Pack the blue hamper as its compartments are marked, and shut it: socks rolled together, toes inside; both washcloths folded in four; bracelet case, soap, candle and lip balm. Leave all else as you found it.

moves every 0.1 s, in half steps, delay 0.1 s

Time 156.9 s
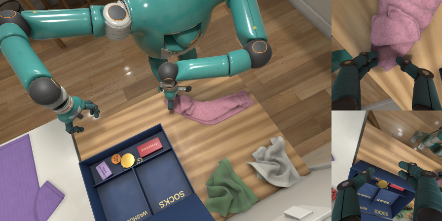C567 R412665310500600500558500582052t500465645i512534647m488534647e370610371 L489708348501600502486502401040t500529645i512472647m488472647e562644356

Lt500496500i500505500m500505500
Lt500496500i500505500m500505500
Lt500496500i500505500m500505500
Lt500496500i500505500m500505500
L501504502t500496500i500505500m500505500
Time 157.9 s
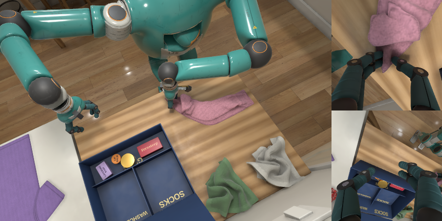C567 R412665310500600500558500582052t500465645i512534647m488534647e370610371 L489708348501600502486502401017t500519645i512484647m488485647e562644356

Lt500496500i500505500m500505500
Lt500495500i500505500m500505500
Li500505500m500505500
Lt500495500i500505500m500505500
L500502500t500495500i500505500m500505500
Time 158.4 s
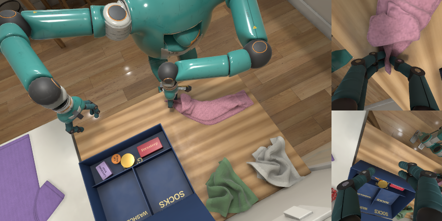C567 R412665310500600500558500582052t500465645i512534647m488534647e370610371 L488708348501600502486502401005t500513645i512491647m488492647e562644356

Lt500495500i500506500m500505500
L502504499t500500499i500506500m500506500
Lt500498499i500504499m500504499
L500504500t500493497i500505497m500505497
Lt500487496i500507496m500507496
Lt500485494i500509495m500509495
hold
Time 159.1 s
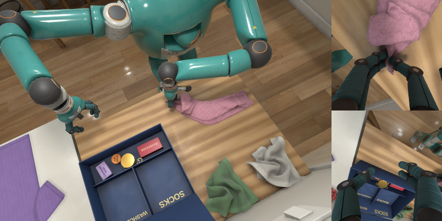C567 R412665310500600500558500582052t500465645i512534647m488534647e370610371 L488708348501600502486502401000t500511646i512495647m488496647e562644356

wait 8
L502504499
hold
hold
hold
hold
L500502500
hold
L500504500
hold
hold
hold
hold
hold
L500502500
hold
hold
hold
L503498501501500506500
L504492500500500515500
L504484500501502522500
L506478498501502528500
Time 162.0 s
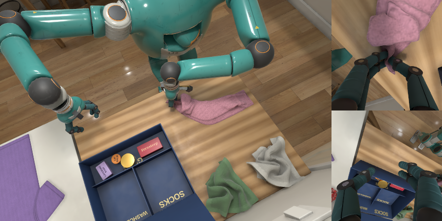C567 R412665310500600500558500582052t500465645i512534647m488534647e370610371 L489707348495600502486502401000t500510646i512495647m488496647e565645356

L507478497502502530500
L510478498504504529500
L512478497506504528500
L514480496506502528500
L515482496506502528500
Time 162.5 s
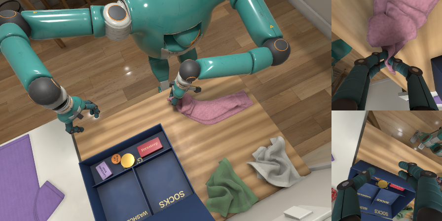C567 R412665310500600500558500582052t500465645i512534647m488534647e370610371 L490701347469595505483500401000t500510646i512495647m488496647e581649361

L517484495506504528500
L521488493506504528500
L523492492505504526500
L523494492504504524500
L523496492504504524500
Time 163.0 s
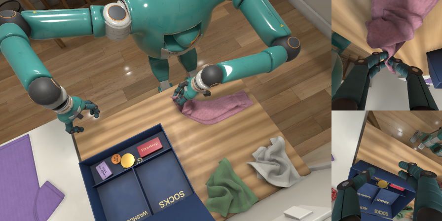C567 R412665310500600500558500582052t500465645i512534647m488534647e370610371 L495697346446583511480500402000t500510646i512495647m488496647e594657370

L519498494503502518500
L513500494503502512500
L507500497
L502502499501500502500
L500500500
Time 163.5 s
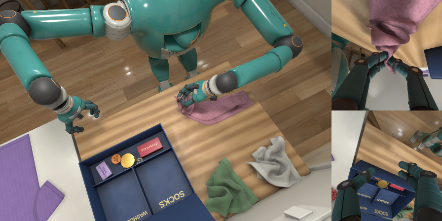C567 R412665310500600500558500582052t500465645i512534647m488534647e370610371 L499696345435574515477500403000t500510646i512495647m488496647e600663375

hold
hold
hold
L504500498501500502500
L510500498502500504500
L519502494502502506500
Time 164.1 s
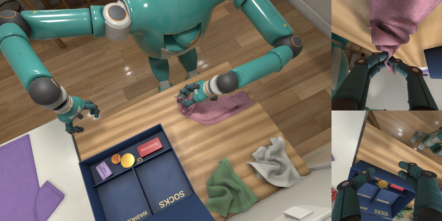C567 R412665310500600500558500582052t500465645i512534647m488534647e370610371 L500696344434573515478500402000t500510646i512495647m488496647e600663376

L523502492501502508500
L525502492501500508500
L523500492501502508500
L523502492501502508500
L523502492503500507500
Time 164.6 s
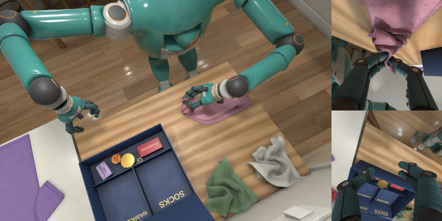C567 R412665310500600500558500582052t500465645i512534647m488534647e370610371 L506696342429568517476500403000t500510646i512495647m488496647e604665380

L524506494
L521510493501500502500
L521514493500500504500
L519516494
L514514496
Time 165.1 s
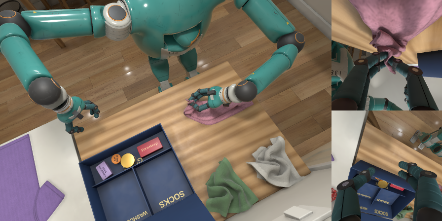C567 R412665310500600500558500582052t500465645i512534647m488534647e370610371 L512699341426565518476500403000t500510646i512495647m488496647e606668383

L509510496
hold
L500502500501500502500
L500500500
hold
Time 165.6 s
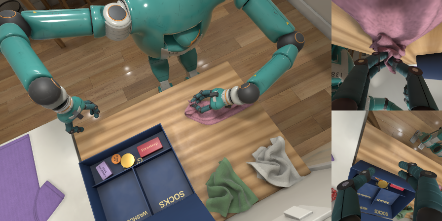C567 R412665310500600500558500582052t500465645i512534647m488534647e370610371 L513700340425564518476500403000t500510646i512495647m488496647e607669385

hold
hold
L504500498
L510500498
L515502496
L519506494
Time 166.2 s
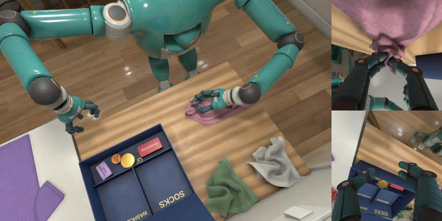C567 R412665310500600500558500582052t500465645i512534647m488534647e370610371 L515700340425564518476500403000t500510646i512495647m488496647e607669385

L521506493
L521506493
L519510494
L517512495
L514510496
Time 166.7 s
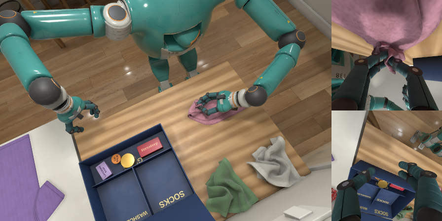C567 R412665310500600500558500582052t500465645i512534647m488534647e370610371 L520702338425564518476500403000t500510646i512495647m488496647e609669387

L509508496
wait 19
Lt500490495i500507496m500508496
Lt500499498i500498499m500498499
Lt500509500i500487500m500486500
Lt500514500i500482500m500482500
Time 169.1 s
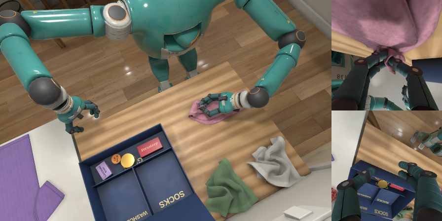C567 R412665310500600500558500582052t500465645i512534647m488534647e370610371 L522704337425564518476500403000t500510645i512495646m488495647e609669387

Lt500514500i500482500m500482500
Lt500508500i500485500m500490500
Li500490500m500496500
Li500497500
Lt500498500i500502500m500502500
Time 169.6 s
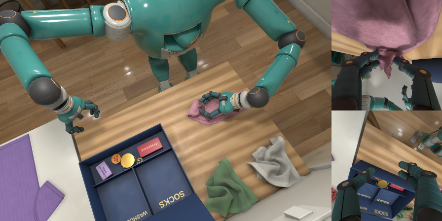C567 R412665310500600500558500582052t500465645i512534647m488534647e370610371 L522704337425564518476500403032t500524645i512474646m488477646e609669387

Lt500494498i500507499m500505499
Lt500490497i500509499m500508498
Lt500491497i500508499m500507498
Lt500495499m500504499
Lt500499501i500502500m500501500
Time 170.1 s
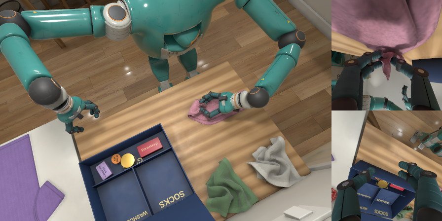C567 R412665310500600500558500582052t500465645i512534647m488534647e370610371 L522704337425564518476500403016t500515643i512481645m488484645e609669387

Lt500502502i500500501m500500501
Lm500499501
Lt500502501
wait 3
Lt500501501m500499501
Li500499501
Li500499500
hold
Li500501500m500501500
hold
L504500500
L512496497499500498500
L519490494500500496500t500499500
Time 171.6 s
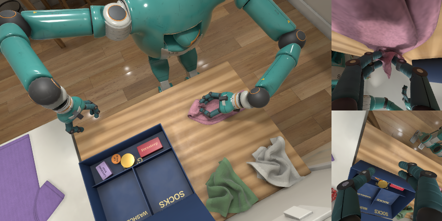C567 R412665310500600500558500582052t500465645i512534647m488534647e370610371 L522704337425564518476500403019t500518645i512481647m488483646e609669387

L527486491499500494500
L528480490499498492500
L523472492498490486500
L515466496498484479500m500501500
L512466497496482476500
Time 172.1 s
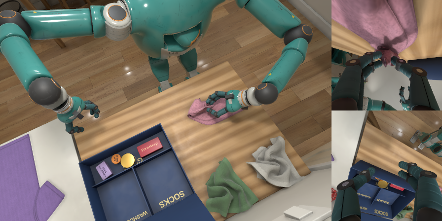C567 R412665310500600500558500582052t500465645i512534647m488534647e370610371 L529698335431571514481501402018t500517645i512482647m488483646e612664387

L510466498496482476500
L506466499497482477500t500507500i500495500m500493500
L503470501498484479500m500493500
L500478500499488483500i500496500
L500486500500492489500
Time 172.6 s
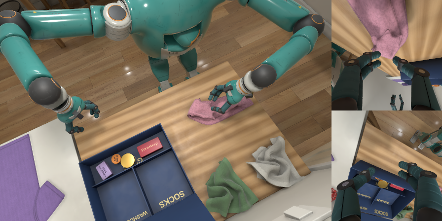C567 R412665310500600500558500582052t500465645i512534647m488534647e370610371 L531690334447585501498500400027t500523645i512478647m488479646e615651386

hold
hold
L500500500500500500500
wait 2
L500500500503494497500t500507500i500493500m500493500
L499500498504488494500
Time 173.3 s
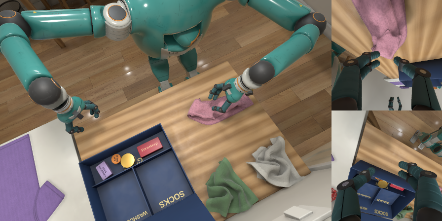C567 R412665310500600500558500582052t500465645i512534647m488534647e370610371 L531689334450586500500500400030t500524645i512477647m488477646e614649385

L497500499508480492500
L496502500510474489500
L496502500510472487500
L496502500510472489500
L493504499510472489500
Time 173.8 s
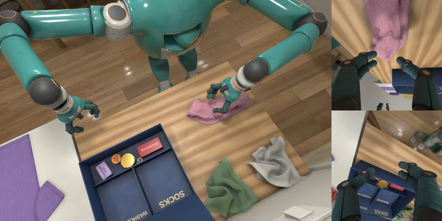C567 R412665310500600500558500582052t500465645i512534647m488534647e370610371 L531689334458591497520506402044t500531645i512470647m488470647e613646383

L493506499510474487500
L495506498510474487500
L495506498512472488500e483482481
L493506499512472488500
L493508499510472487500
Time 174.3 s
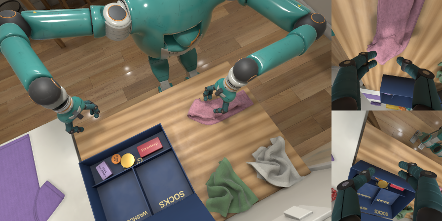C567 R412665310500600500558500582052t500465645i512534647m488534647e370610371 L529691334470595497546512412044t500531645i512470647m488470647e608642378

L493508499510472487500
L493510499510472489500
L492510497510472489500
L492512497510472487500
L492512497510474487500
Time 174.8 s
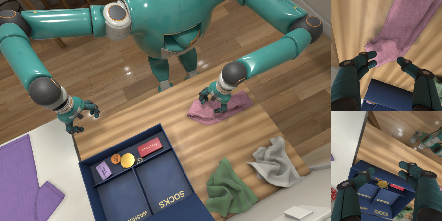C567 R412665310500600500558500582052t500465645i512534647m488534647e370610371 L528693333481598500569513429044t500531645i512470647m488470647e602640372

L493512499510474487500
L491514499506472489500
L489518500504470489500
L489524500501470491500
L491532499496474491500
